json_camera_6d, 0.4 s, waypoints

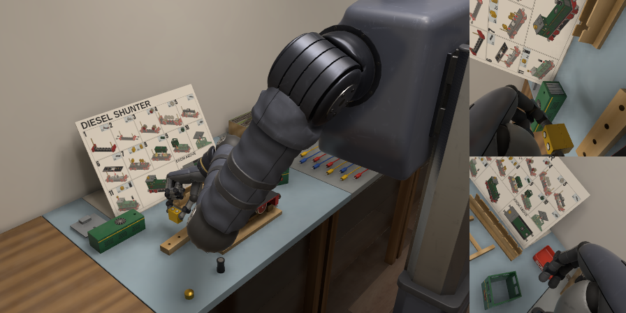R 181 -152 1352, 0 88 48, -93 -17 32, 32, tips 15 23 124, 24 70 125, 6 70 125, -10 40 66, -21 39 60. L -151 139 1172, -36 93 -2, 76 28 -59, 18, tips 15 -24 124, 15 -68 125, 6 -45 63, -10 -43 56, -22 -42 50. Base. Camera 774, 0 -88 -48
{"right": {"position": [0.181, -0.152, 1.352], "rotation": [-0.367, 0.442, -0.818, -0.930, -0.175, 0.322], "gripper": 0.032, "thumb": [0.015, 0.023, 0.124], "index": [0.024, 0.070, 0.125], "middle": [0.006, 0.070, 0.125], "ring": [-0.010, 0.040, 0.066], "little": [-0.021, 0.039, 0.060]}, "left": {"position": [-0.151, 0.139, 1.172], "rotation": [0.542, 0.224, 0.810, 0.759, 0.284, -0.586], "gripper": 0.018, "thumb": [0.015, -0.024, 0.124], "index": [0.015, -0.068, 0.125], "middle": [0.006, -0.045, 0.063], "ring": [-0.010, -0.043, 0.056], "little": [-0.022, -0.042, 0.050]}, "base": [0.000, 0.000, 0.000]}

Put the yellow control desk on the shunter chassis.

{"right": {"position": [0.181, -0.152, 1.352], "rotation": [-0.370, 0.443, -0.816, -0.929, -0.176, 0.326], "gripper": 0.032, "thumb": [0.015, 0.023, 0.124], "index": [0.024, 0.070, 0.125], "middle": [0.006, 0.070, 0.125], "ring": [-0.010, 0.040, 0.066], "little": [-0.022, 0.039, 0.059]}, "left": {"position": [-0.061, 0.099, 1.184], "rotation": [0.550, 0.233, 0.802, 0.730, 0.333, -0.597], "gripper": 0.003, "thumb": [0.016, -0.035, 0.122], "index": [0.017, -0.056, 0.122], "middle": [0.006, -0.045, 0.064], "ring": [-0.010, -0.043, 0.056], "little": [-0.021, -0.041, 0.051]}, "base": [0.000, 0.000, 0.000]}
